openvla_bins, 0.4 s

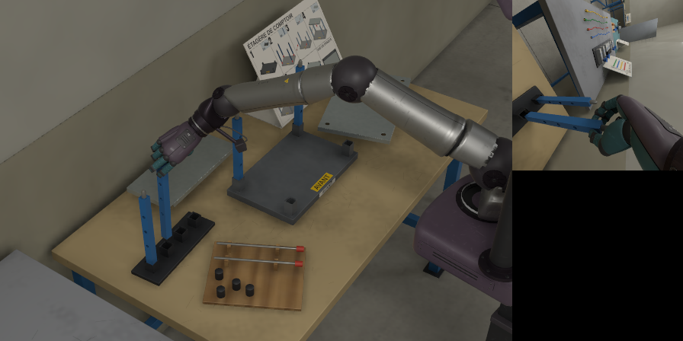R -228 -11 1994, -53 39 75, -53 54 -65, 14, tips 18 37 122, 23 67 125, 3 65 123, -9 40 66, -21 39 60. Base. Camera 1564, 0 -77 -63

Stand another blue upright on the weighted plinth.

186 106 143 128 181 172 2 128 128 128 128 128 128 128 128 128 128 128 128 128 128 128 128 128 128
